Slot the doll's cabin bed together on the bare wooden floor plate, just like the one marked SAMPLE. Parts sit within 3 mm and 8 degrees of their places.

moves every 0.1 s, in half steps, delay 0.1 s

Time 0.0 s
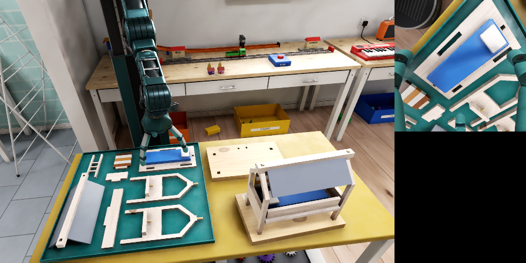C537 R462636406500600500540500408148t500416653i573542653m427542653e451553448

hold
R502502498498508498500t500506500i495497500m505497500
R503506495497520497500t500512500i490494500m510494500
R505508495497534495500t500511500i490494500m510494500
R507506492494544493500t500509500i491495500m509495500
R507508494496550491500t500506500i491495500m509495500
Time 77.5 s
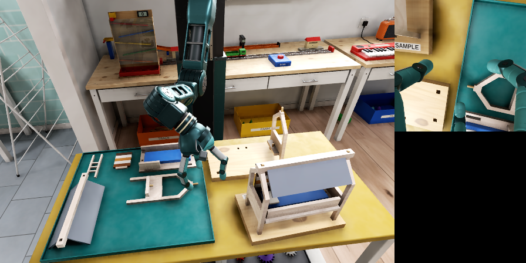C537 R495630367514597482404518521092t500445653i547527653m453527653e490595443

R416496455479454542500
R425494459480454541500
R434492461480454541500
R445494463483454543500
R456496467483454545500
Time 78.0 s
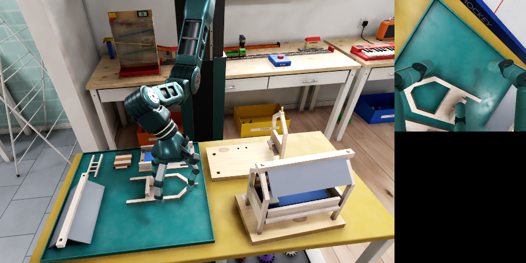C537 R472629355488592464405479478092t500445653i547527653m453527653e484587433

R467494470485454544500
R474496473487456544500
R478496476487456544500
R483494479491454543500
R488492482493454544500
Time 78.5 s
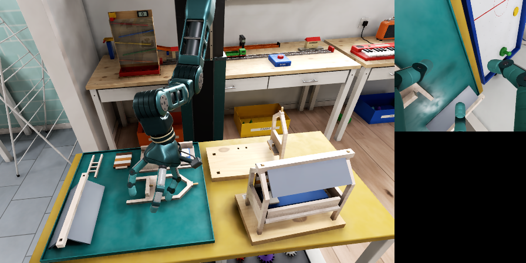C537 R464628347472578444439441448092t500445653i547527653m453527653e487586431

R491492486498454546500
R493494489502454545500
R496492491506454544500
R499492494508454543500
R498492498511454543500
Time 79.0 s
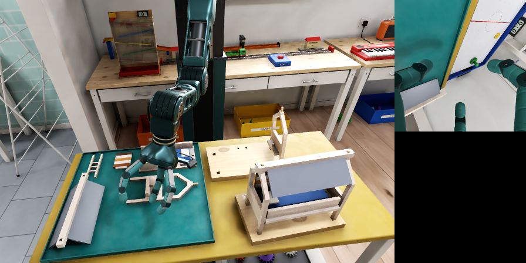C537 R461625343470566432496427431092t500445653i547527653m453527653e491588433

R498492502516454544500
R497490507520458543500
R498492509522458544500
R499492513524460544500
R497490515528462543500
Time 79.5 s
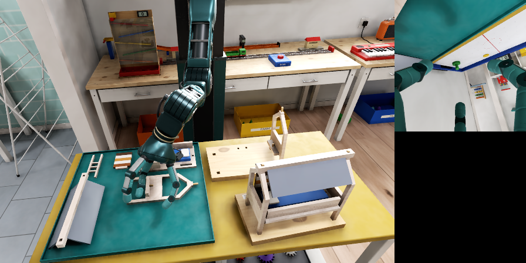C537 R461623344472567431552451431092t500445653i547527653m453527653e495590435

R496488517530464543500
R493488522532466542500
R492486526536468543500
R490482529538472543500
R488480531538476543500
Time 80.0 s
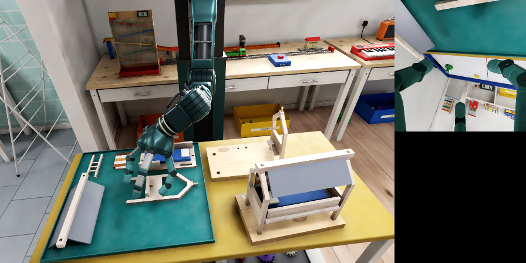C537 R458619351465575444584499446092t500445653i547527653m453527653e499592437

R487476534541478544500
R487472536543480544500
R488468538544484543500
R486468540546486543500
R487468542546490543500
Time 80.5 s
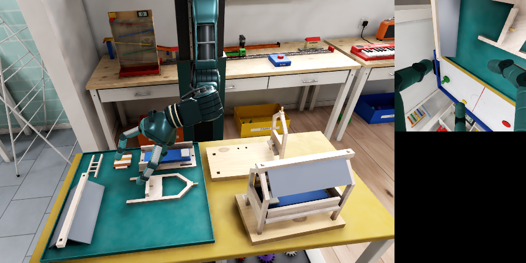C537 R454611361442575467582551474092t500445653i547527653m453527653e502594439

R487478544546494543500
R490494545546496543500
R492522537538496535500
R496560519521498520500
R499580506
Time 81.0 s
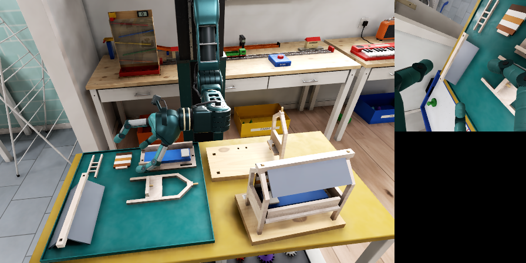C537 R451611373419558490558581505092t500445653i547527653m453527653e505597444

R500576502
R500564500
R500552500
R500536500
R500516500
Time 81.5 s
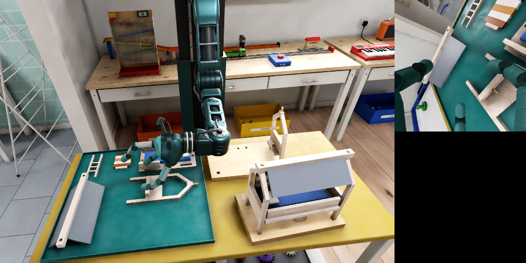C537 R451629373418557491557582506092t500445653i547527653m453527653e505597444

hold
hold
R500522500
R500542500502500500500
R500542500
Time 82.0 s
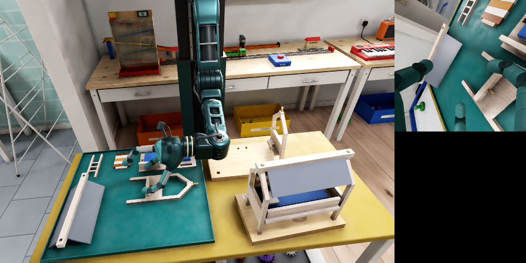C537 R451633373419557491557582506092t500445653i547527653m453527653e505596443

R500534500
R500526500
R500520502
hold
R500502500
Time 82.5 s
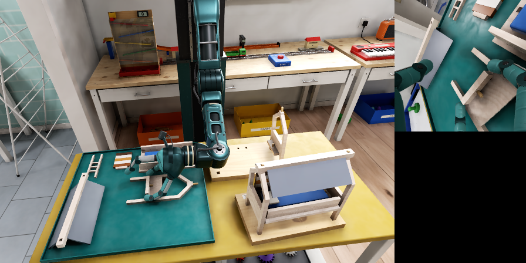C537 R451641374419557491557582506092t500445653i547527653m453527653e505594439

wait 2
Rt500517500i489493500m512493500
Rt500507504
Rt500507504i490494500
Rt500508503i490494499m510494499
Rt500513501i488493499m513493498
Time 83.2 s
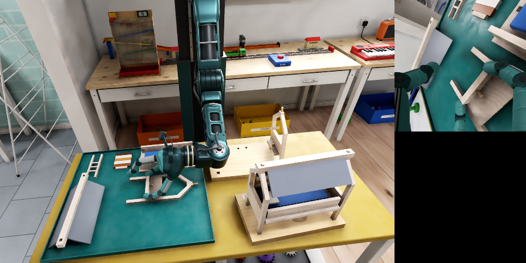C537 R451641374419558491557582506078t500454656i542524653m459524653e505594439

Rt500515500
Rt500515499
Rt500516498i488493498
Rt500516497
hold
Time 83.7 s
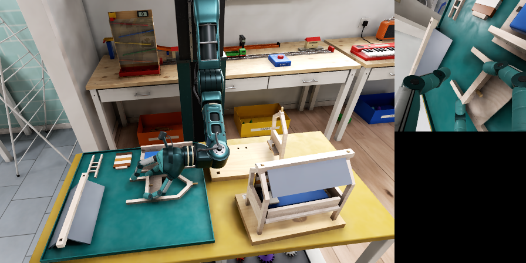C537 R451641374419557491557582506062t500476656i541524653m460523653e505594439

hold
hold
Rt500515493
Rt500522486
Rt500522486
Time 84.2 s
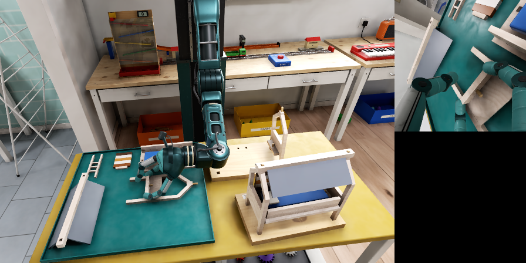C537 R451641374419557491557582506053t500490653i541524653m460523653e505594439

Rt500519483
Rt500517482
Rt500514484
Rt500508485
Rt500502496
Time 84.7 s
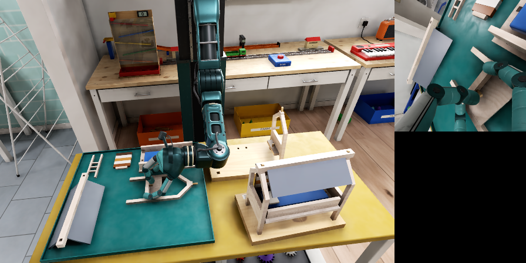C537 R451641374419557491557582506061t500523626i541524653m460523653e505594439

hold
hold
R502486500
R502472500
R500458500
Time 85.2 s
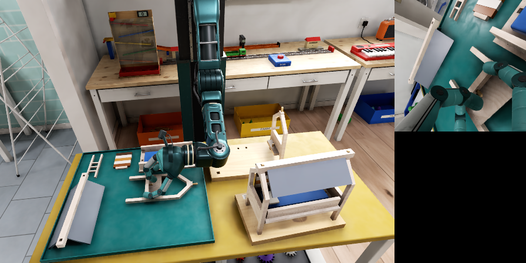C537 R451639373419558491557582506063t500525622i541524653m460523653e505594440

R498448500
R498442500
R500442502
R500446500
R500456500
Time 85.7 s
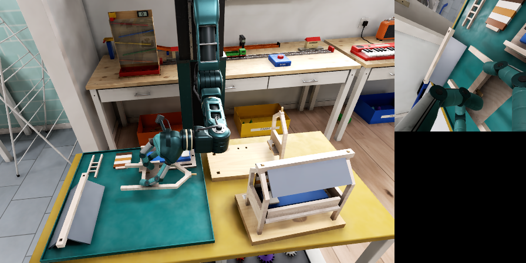C537 R451624373419558491557582506063t500525622i541524653m460523653e505597445

R500476500
R500492500
hold
hold
hold
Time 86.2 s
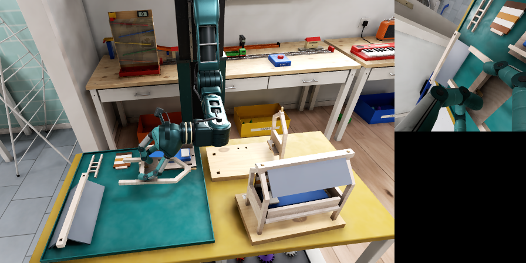C537 R451620373419558491557582507062t500525622i541524653m460523653e505597445

R500490500e500488498
R500474500e500472498
R500458500e500460498
R500450502e500458500
R500450502e500458500
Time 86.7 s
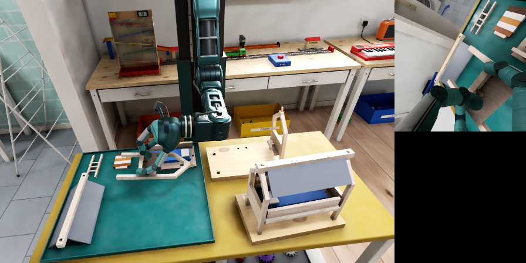C537 R451613373419557491557582506063t500525622i541524653m460523653e505592445

R500456500e500458498
R500466500e500458498
R500484500e500470498
R500496500500502500500e500490498
R500500500e500502498
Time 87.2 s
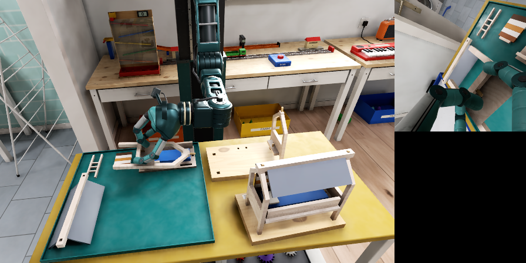C537 R451604374419557492557582506063t500525622i541524653m460523653e505581445

hold
hold
hold
B494500500
B484500500
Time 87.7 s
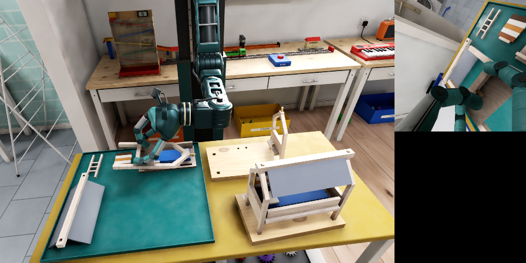C537 R451604374419557492557582506063t500525622i541524653m460523653e505582445

B479500500
B484500500
B489500500
B483500500
B469500500
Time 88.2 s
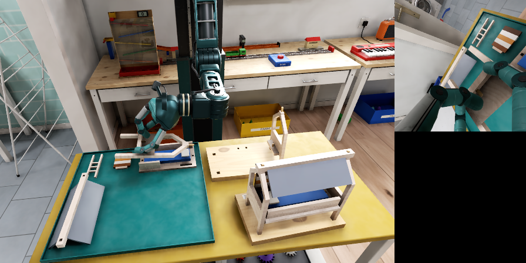C537 R450604383419557492557582506063t500525622i541524653m460523653e504582453

B457500500
B452500500
B455500500
B465500499
B482500499
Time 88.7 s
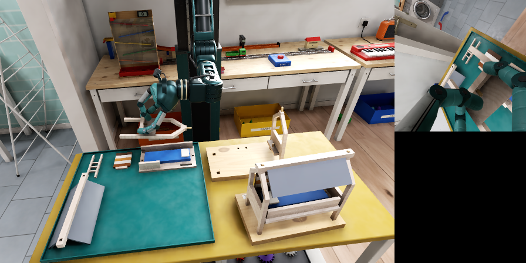C537 R447603407419557492557582505063t500525622i541524653m460523653e502581474

hold
hold
hold
hold
hold
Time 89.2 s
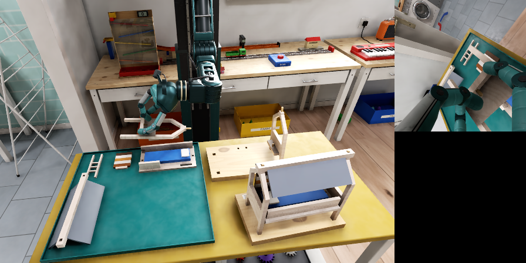C537 R447605406419557492557582506063t500525622i541524653m460523653e501582479

hold
hold
hold
hold
R502500500498500498500
